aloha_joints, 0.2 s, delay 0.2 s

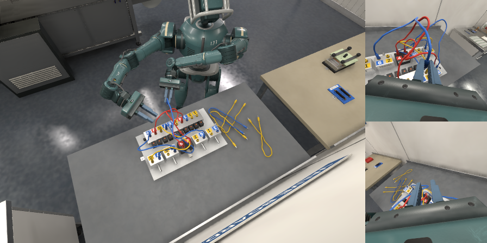R joints 98 33 -70 40 -46 78 -61, 660 -193 1265, 29 87 -40, 95 -32 0, 23. L joints 118 -18 -108 94 -126 86 118, 465 -163 1123, 91 -4 -42, -4 -100 1, 11. Torso joints 428. Base. Camera 1060 -34 1955, -50 -4 -87, -10 100 1
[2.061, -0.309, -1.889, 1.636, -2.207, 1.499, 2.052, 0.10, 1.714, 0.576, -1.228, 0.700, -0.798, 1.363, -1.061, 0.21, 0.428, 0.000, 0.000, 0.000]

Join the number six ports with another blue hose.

[1.816, -0.319, -2.088, 1.586, -2.431, 1.451, 2.167, 0.00, 1.716, 0.578, -1.230, 0.705, -0.800, 1.361, -1.057, 0.21, 0.427, 0.000, 0.000, 0.000]
